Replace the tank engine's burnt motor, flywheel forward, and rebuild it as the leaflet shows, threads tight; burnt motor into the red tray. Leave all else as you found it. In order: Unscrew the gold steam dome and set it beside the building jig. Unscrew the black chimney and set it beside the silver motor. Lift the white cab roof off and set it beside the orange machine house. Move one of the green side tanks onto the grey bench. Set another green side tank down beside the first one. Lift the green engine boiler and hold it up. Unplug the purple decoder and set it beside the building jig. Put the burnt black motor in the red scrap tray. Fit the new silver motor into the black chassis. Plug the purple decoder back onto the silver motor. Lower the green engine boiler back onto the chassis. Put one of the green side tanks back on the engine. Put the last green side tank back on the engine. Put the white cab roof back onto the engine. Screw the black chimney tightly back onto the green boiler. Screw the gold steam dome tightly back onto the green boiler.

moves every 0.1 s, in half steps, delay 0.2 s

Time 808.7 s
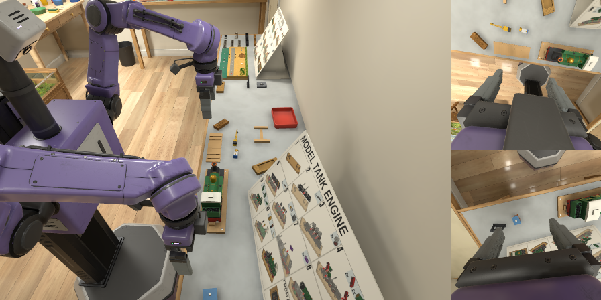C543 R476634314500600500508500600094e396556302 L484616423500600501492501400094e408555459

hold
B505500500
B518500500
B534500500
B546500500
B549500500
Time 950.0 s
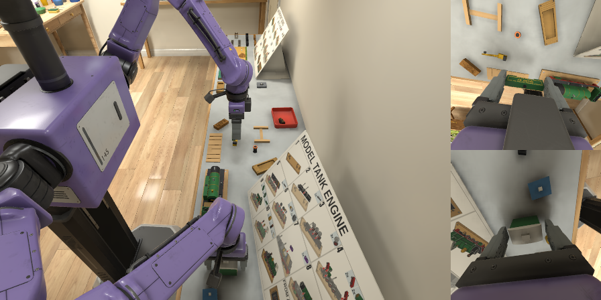C543 R495668318500600500400500505076e444583259 L505641421500600501494501400079e453530456

L470492368e506500421
L470494368e505504418
L471506373e508510417
L474524384e513520417
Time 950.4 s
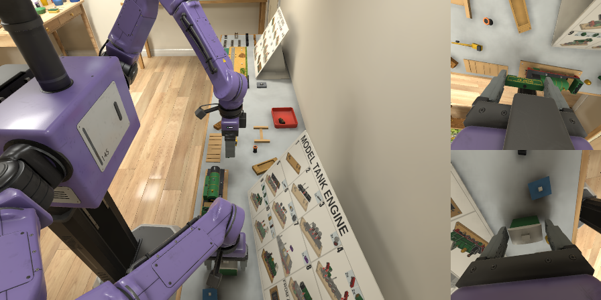C543 R495668318500600500400500505076e444583259 L500640399500600501493501400079e455530443

L480552410e520530424
L488578445e529540436
L495590476498500499500e532542452
L499582493e531538465
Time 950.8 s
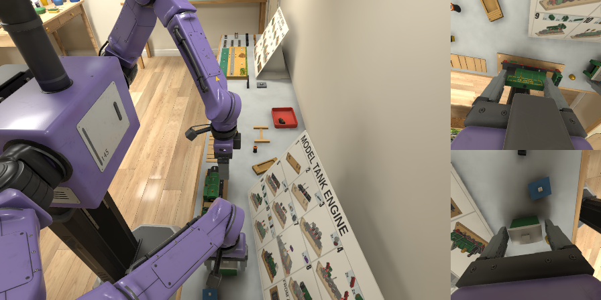C543 R495668318500600500400500505076e444583259 L495643379499600501493501400079e457532428

L500560500
L500532500
hold
hold
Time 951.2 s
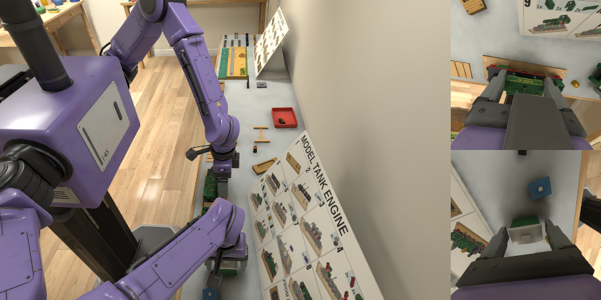C543 R495668318500600500400500505076e444583259 L494658376500600500493500400079e462540421

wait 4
L499500502
L496502502
L496504502
L497508501
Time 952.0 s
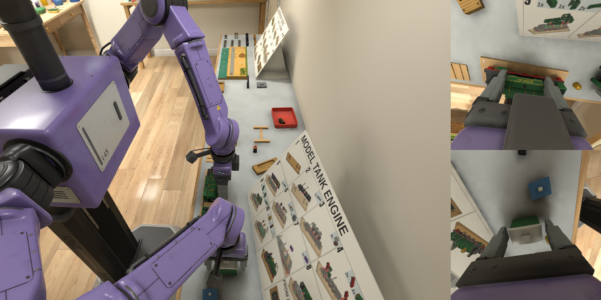C543 R495668318500600500400500505076e444583259 L494658376500600500493500400079e462540421

L499512502
L500514500
L500514500
L500514500
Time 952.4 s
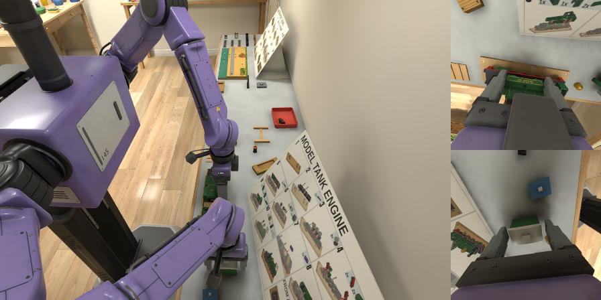C543 R495668318500600500400500505076e444583259 L494660376500600500493500400079e462540420

L500510500
hold
L500500500
hold
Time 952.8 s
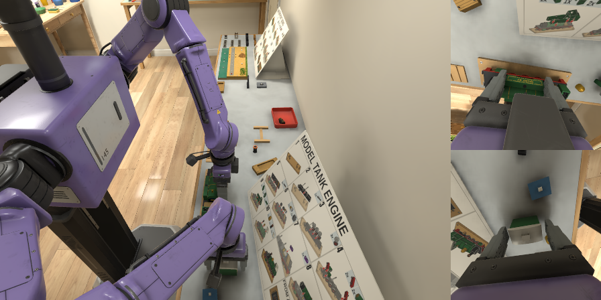C543 R495668318500600500400500505076e444583259 L494661376500600500493500400079e463541419

hold
hold
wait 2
R500500500500500500460 L500500500500500500515
R500500500500500500460
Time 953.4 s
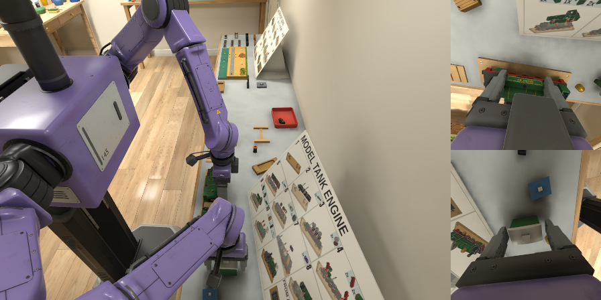C543 R495668318500600500400500505076e444583259 L494661376500600500493500400079e463541419

R500500500500500500460
R500500500500500500490
R500494500500500500490 L500490500
R500480500500500500490 L500472500
R500458500 L501448503
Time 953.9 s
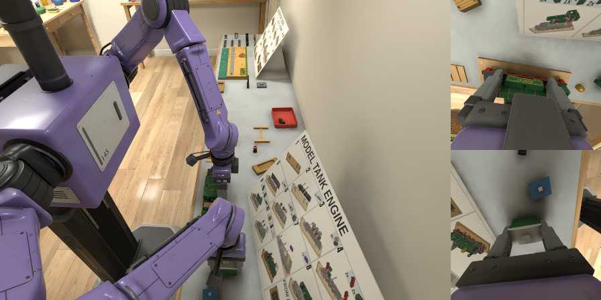C543 R495668318500600500400500505058e444583259 L494662376500600500493500400094e463541419

R500432500 L500426504
R499410502 L499420518
R499398502e482466495 L501436547
R498400512 L504464578
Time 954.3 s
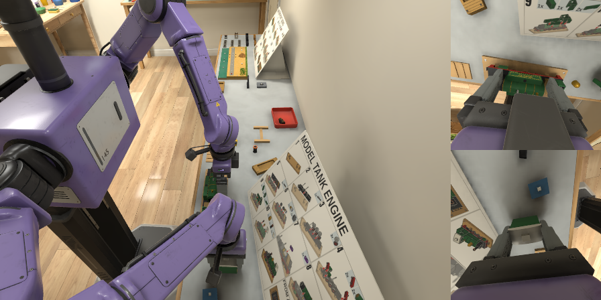C543 R495663318500600500400500505058e442581258 L494654376500600500493500400094e460537422

R492410534 L504496601
R484426565 L507516601
R477448593499502502500 L504522583
R473468611e556464555 L502516557e505500535
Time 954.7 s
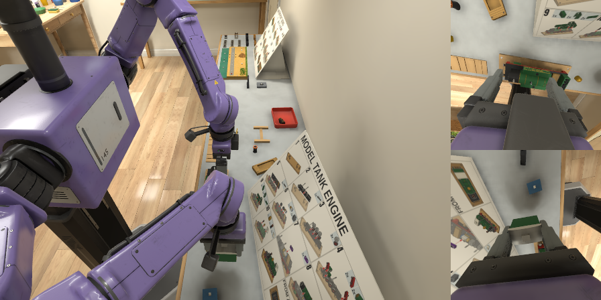C543 R495646320500600500400500505058e440575258 L494646387500600500493500400094e457531432

R471480619e563468563 L501508531e504500521
R467488622e563472571
R467496622e563472580
R470512614e558484579 L500500500500500500500
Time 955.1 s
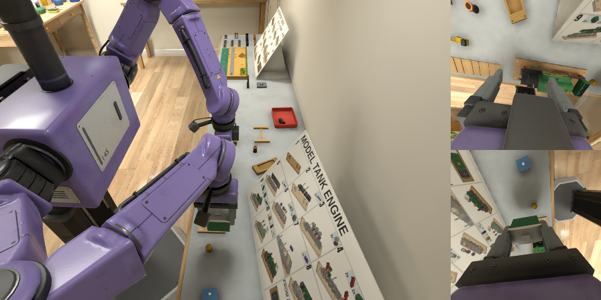C543 R491639337500600499400500506058e449568266 L495649398500600500493500400094e457531439

R476536595e553502572
R483554566e543518554
R491560536e529524530
R497552514e518528513
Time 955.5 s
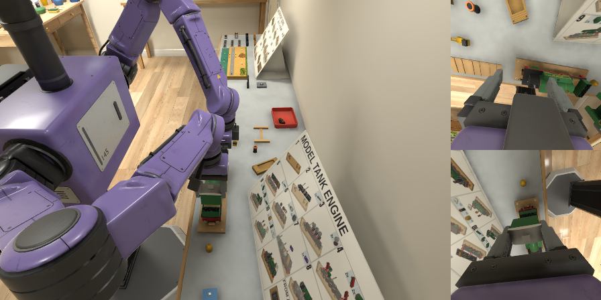C543 R486640356500600499400500506058e459564280 L495649399500600500493500400094e457531439

Re508518502
R500512500
R500502500
hold
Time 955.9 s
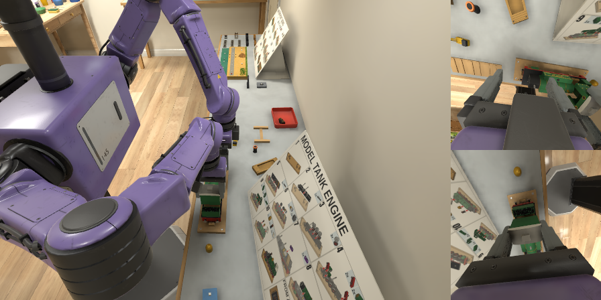C543 R485649361500600500400500506058e463568284 L495649399500600500493500400094e457531439

hold
hold
hold
hold
R500502500
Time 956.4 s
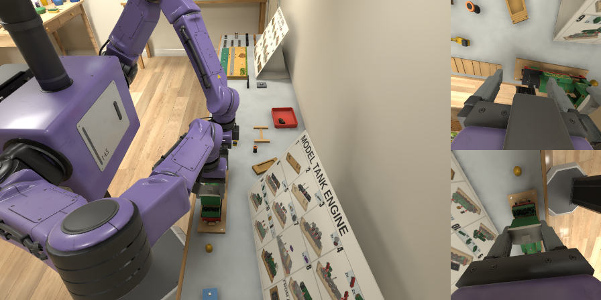C543 R485649361500600500400500506058e463568284 L495649399500600500493500400094e457531439

R501504498
R501508498
R501510498
R500512500
R500512500501500498500
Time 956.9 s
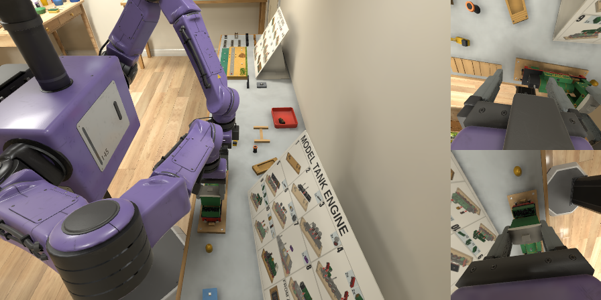C543 R485650361500600500400500506058e463569284 L495649399500600500493500400094e457531439

R500512500
R498512499
R498512499
R500512500
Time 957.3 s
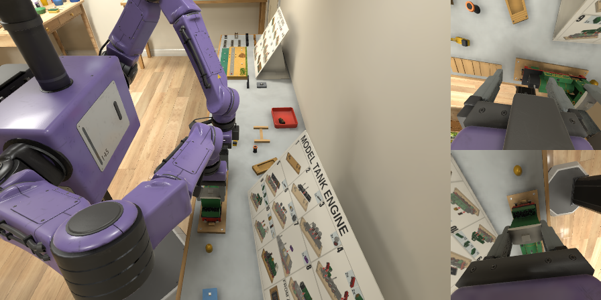C543 R485652361500600500400500506058e464570284 L495649399500600500493500400094e457531439

R499512502
R499512502
R499512502
R500512500
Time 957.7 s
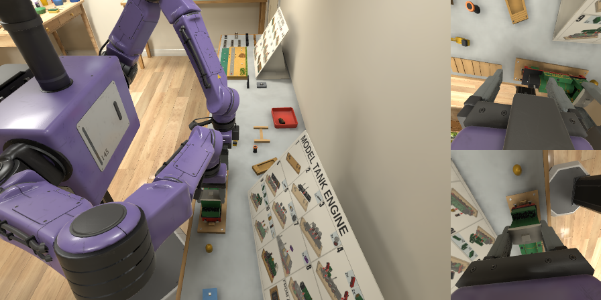C543 R485655361500600500400500506058e464571284 L495649399500600500493500400094e457531439

R500512500
R500510500
hold
hold
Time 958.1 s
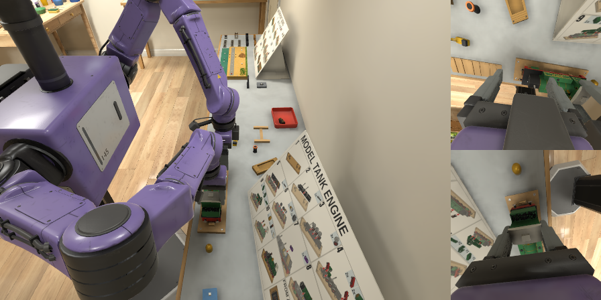C543 R485657361500600501400500506058e464572285 L495649399500600500493500400094e457531439

hold
R500500500
hold
hold
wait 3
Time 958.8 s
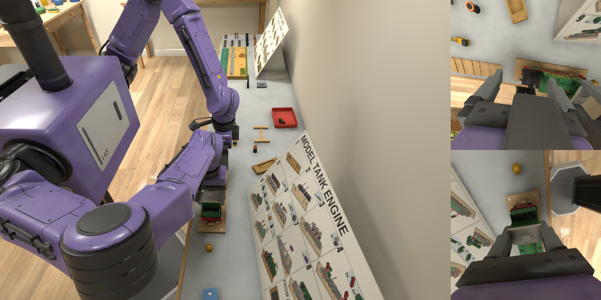C543 R485657361500600500400500506058e465572285 L495649399500600500493500400094e457531439

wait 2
R500500500500500500518 L500500500500500500460
L500500500500500500460
L500500500500500500460
L500500500500500500479
hold
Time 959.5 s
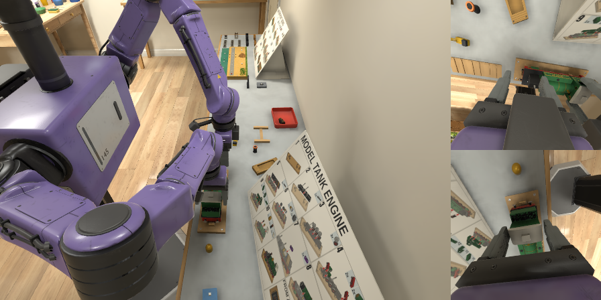C543 R485657361500600500400500506076e465572285 L495649399500600500493500400054e457531439

hold
R500496500 L501500503500498500500
R500484500 L513500517500488500500
R500464500 L530502536500472500500
R500440500 L554504563500452500500
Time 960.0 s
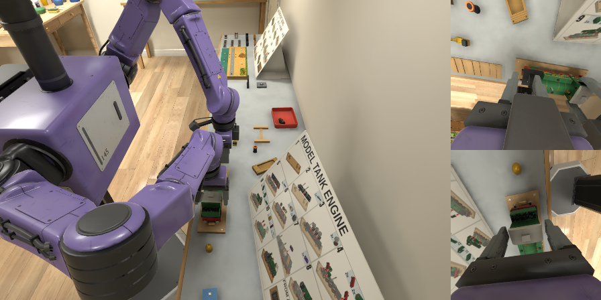C543 R485657361500600500400500506076e465571285 L495649399500600500493500400033e457531439

R499426495e480464486 L573504586500434500500
R498448471e473476471 L589506602500422500500
R496486442e467502449 L594508609500416500500
R495532424e466526439 L594514606500418500500
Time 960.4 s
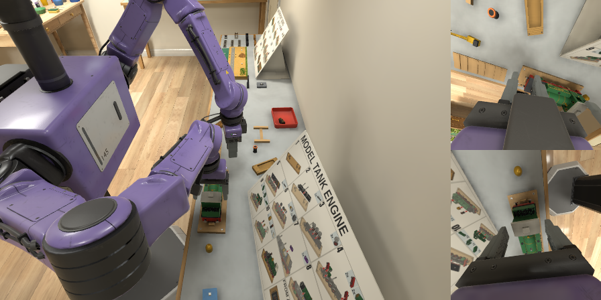C543 R485648360501600501400500506076e462567284 L503650407500600500517500401033e459532442

R495556419e467540440 L586524600501422498500
R496560434e474538453 L567548577503440499500
R496548450e479528465 L545568554503460499500
R497528473e487516479 L524574527501480498500
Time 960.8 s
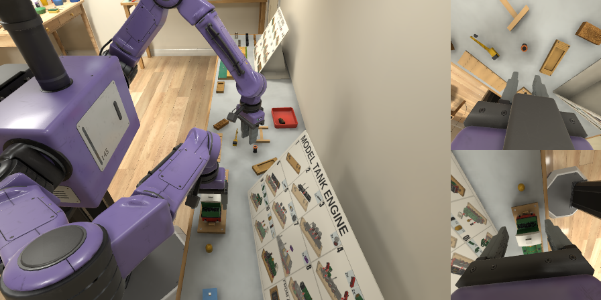C543 R484650350500600501400500506076e457569274 L519652425499600499561500420033e464537446

L509564512
L502540501
hold
L500506500500500500500
